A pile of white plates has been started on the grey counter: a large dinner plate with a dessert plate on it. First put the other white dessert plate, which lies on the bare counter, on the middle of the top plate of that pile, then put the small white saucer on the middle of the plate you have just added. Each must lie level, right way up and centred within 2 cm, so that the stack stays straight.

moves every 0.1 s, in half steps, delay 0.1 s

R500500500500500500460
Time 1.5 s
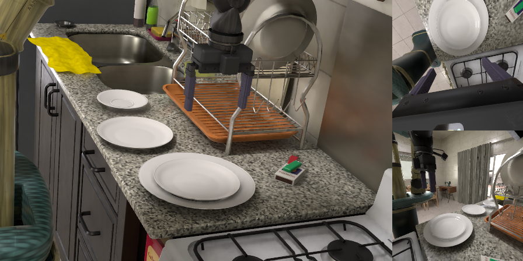C524 R523623563500600500592500540110e451539544

R492504507502500497460
R479512517503500492460
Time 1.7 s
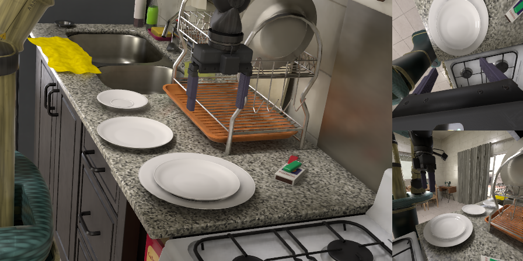C524 R523624563500600500592500540089e451539544

R463522532506500485460
R449532547510502477460
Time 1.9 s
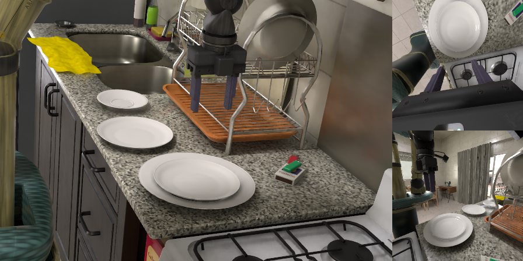C524 R521626565504600502592495540053e449537544

R440538555511502473478
R435540559511500473500
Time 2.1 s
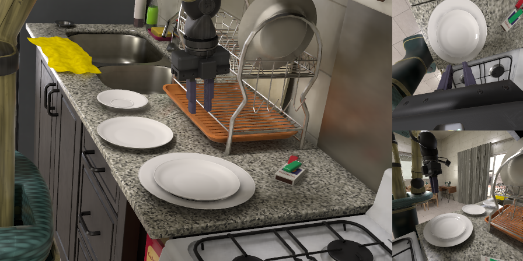C524 R514630571514599506591485538020e443535544

R434540560511500473500
R434540560512502471500
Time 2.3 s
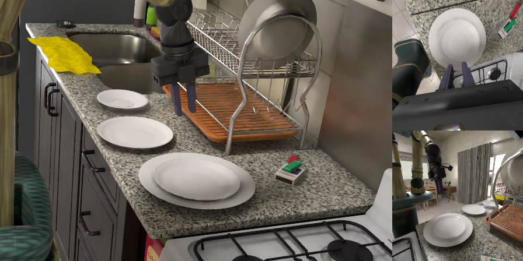C524 R507634577524597510589474538020e436532544

R443534552509502474500
R458526539506500482500
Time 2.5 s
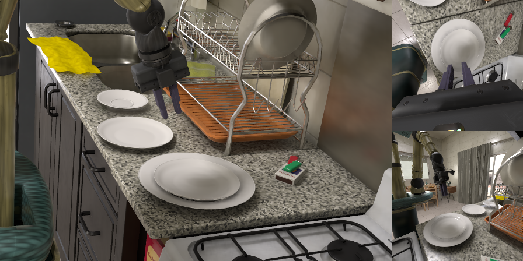C524 R500639584534593513586463536020e431531545

R470520530505500486500
R474518528507500488500
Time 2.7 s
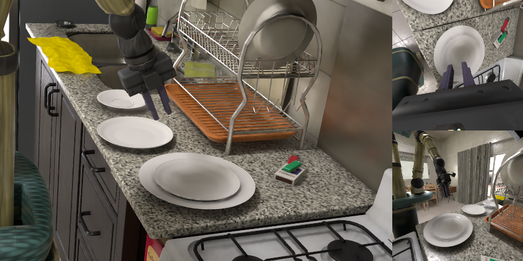C524 R496641588540590515583457535020e427531548

R471518528506500489500
R468520529504502488500
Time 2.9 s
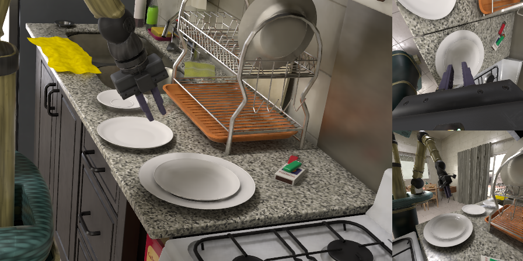C524 R493643591544588518581453534020e424531552

R468520529505502486500
R467518530505500486500
